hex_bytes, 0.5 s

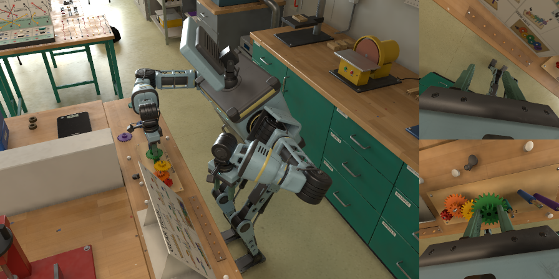R -260 1019 1226, 0 100 -1, -38 1 92, 33. L 41 936 895, 0 100 0, -70 0 72, 60. Base. Camera 1131, -1 62 79, 100 1 0

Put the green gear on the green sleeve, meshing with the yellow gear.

801801893800800800CD6800800800800800800755800800800
